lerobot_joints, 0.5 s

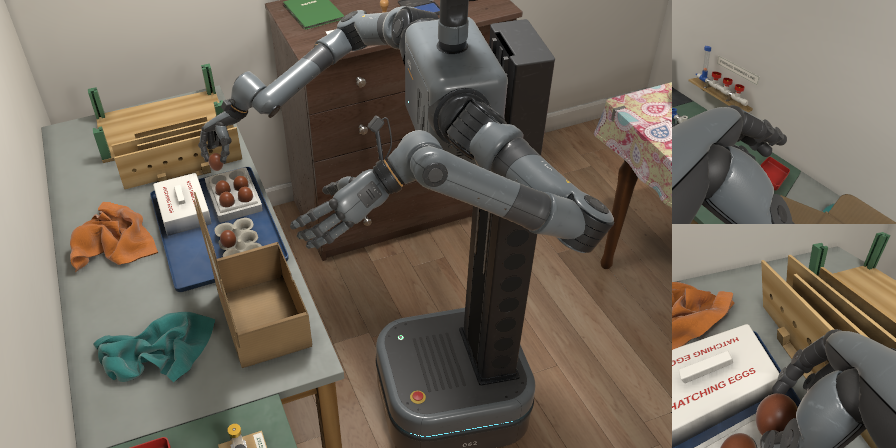R joints 25 64 -43 102 38 -51 99, 629 -294 120, 16 48 -86, 76 -62 -20, 20, tips 16 20 123, 26 69 125, 6 45 64, -13 42 57. L joints -48 63 76 132 -99 60 -96, 418 395 486, 68 -45 -57, -56 -83 -1, 96, tips 17 13 122, 29 -106 123, 6 -107 125, -18 -107 121. Torso joints 765. Base. Camera 496 1480 1456, -8 -73 -68, -98 16 -6
{"right_j1.pos": 24.5, "right_j2.pos": 64.1, "right_j3.pos": -42.8, "right_j4.pos": 102.4, "right_j5.pos": 38.5, "right_j6.pos": -51.0, "right_j7.pos": 98.8, "right_grip.pos": 21, "right_thumb_x.pos": 15.8, "right_thumb_y.pos": 20.3, "right_thumb_z.pos": 123.3, "right_index_x.pos": 25.6, "right_index_y.pos": 69.4, "right_index_z.pos": 124.7, "right_middle_x.pos": 5.6, "right_middle_y.pos": 44.9, "right_middle_z.pos": 63.7, "right_ring_x.pos": -13.5, "right_ring_y.pos": 42.1, "right_ring_z.pos": 56.7, "left_j1.pos": -47.8, "left_j2.pos": 63.4, "left_j3.pos": 76.0, "left_j4.pos": 131.6, "left_j5.pos": -98.8, "left_j6.pos": 59.9, "left_j7.pos": -95.6, "left_grip.pos": 100, "left_thumb_x.pos": 16.9, "left_thumb_y.pos": 12.6, "left_thumb_z.pos": 122.0, "left_index_x.pos": 29.1, "left_index_y.pos": -105.9, "left_index_z.pos": 123.5, "left_middle_x.pos": 5.6, "left_middle_y.pos": -106.9, "left_middle_z.pos": 124.6, "left_ring_x.pos": -18.0, "left_ring_y.pos": -107.0, "left_ring_z.pos": 121.0, "t1.pos": 764.9, "forward.pos": 0.0, "left.pos": 0.0, "turn_left.pos": 0.0}

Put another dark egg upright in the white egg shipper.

{"right_j1.pos": 24.5, "right_j2.pos": 64.3, "right_j3.pos": -43.1, "right_j4.pos": 101.0, "right_j5.pos": 39.9, "right_j6.pos": -49.0, "right_j7.pos": 96.2, "right_grip.pos": 5, "right_thumb_x.pos": 17.7, "right_thumb_y.pos": 30.2, "right_thumb_z.pos": 121.6, "right_index_x.pos": 24.8, "right_index_y.pos": 59.1, "right_index_z.pos": 122.1, "right_middle_x.pos": 5.6, "right_middle_y.pos": 45.0, "right_middle_z.pos": 63.7, "right_ring_x.pos": -13.3, "right_ring_y.pos": 41.4, "right_ring_z.pos": 57.4, "left_j1.pos": -47.8, "left_j2.pos": 63.4, "left_j3.pos": 76.0, "left_j4.pos": 131.6, "left_j5.pos": -98.8, "left_j6.pos": 59.9, "left_j7.pos": -95.6, "left_grip.pos": 100, "left_thumb_x.pos": 16.9, "left_thumb_y.pos": 12.6, "left_thumb_z.pos": 122.0, "left_index_x.pos": 29.1, "left_index_y.pos": -105.9, "left_index_z.pos": 123.5, "left_middle_x.pos": 5.6, "left_middle_y.pos": -106.9, "left_middle_z.pos": 124.6, "left_ring_x.pos": -18.0, "left_ring_y.pos": -107.0, "left_ring_z.pos": 121.0, "t1.pos": 764.9, "forward.pos": 0.0, "left.pos": 0.0, "turn_left.pos": 0.0}
